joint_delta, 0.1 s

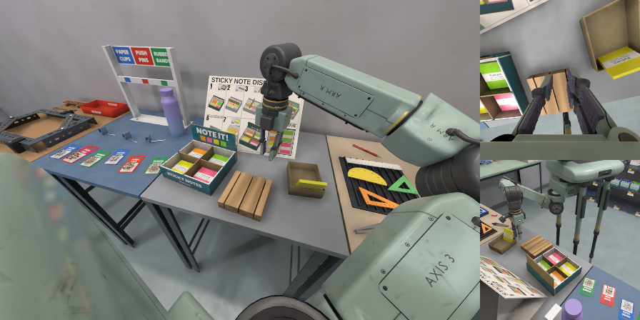R joints 29 116 -70 102 -61 102 79, 612 216 137, 2 1 -100, 4 -100 -1, 24. Torso joints 603. Base. Camera 225 50 444, 62 45 -64, 58 -81 0

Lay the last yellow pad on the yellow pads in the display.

R577515504513522495690500 B500500500
